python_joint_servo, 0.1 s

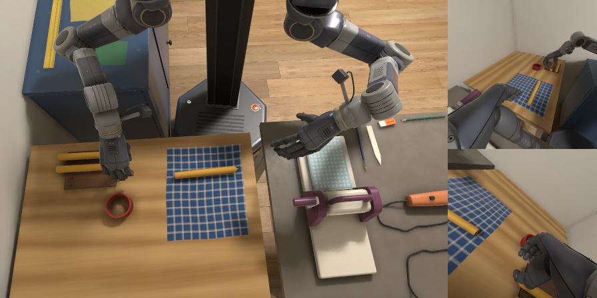R joints 74 61 -80 114 52 -75 22, 470 -261 70, 0 1 -100, 98 18 0, 29, tips 15 25 124, 21 69 125, 4 69 126, -13 69 121, -28 71 109. L joints 77 73 -65 109 114 -82 9, 374 190 207, -33 -46 -82, -82 57 1, 96, tips 15 12 123, 21 -106 124, 4 -106 125, -13 -107 122, -28 -104 102. Torso joints 450. Base. Camera 714 11 939, -35 1 -94, -8 100 4
right.servo_j([1.288, 1.058, -1.401, 1.983, 0.903, -1.303, 0.388])
right.gripper.move(0.029)
right.move_thumb(0.015, 0.025, 0.124)
right.move_index(0.021, 0.069, 0.125)
right.move_middle(0.004, 0.069, 0.126)
right.move_ring(-0.013, 0.069, 0.121)
right.move_little(-0.028, 0.071, 0.109)
left.servo_j([1.349, 1.273, -1.135, 1.904, 1.983, -1.430, 0.164])
left.gripper.move(0.096)
left.move_thumb(0.015, 0.012, 0.123)
left.move_index(0.021, -0.106, 0.124)
left.move_middle(0.004, -0.106, 0.125)
left.move_ring(-0.013, -0.107, 0.122)
left.move_little(-0.028, -0.104, 0.102)
torso.move(0.450)
base.move(0.000, 0.000, 0.000)

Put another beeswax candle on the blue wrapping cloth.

right.servo_j([1.398, 1.084, -1.364, 1.893, 1.023, -1.260, 0.207])
right.move_thumb(0.015, 0.024, 0.124)
right.move_ring(-0.013, 0.070, 0.122)
left.servo_j([1.347, 1.277, -1.131, 1.902, 1.986, -1.431, 0.166])
torso.move(0.449)
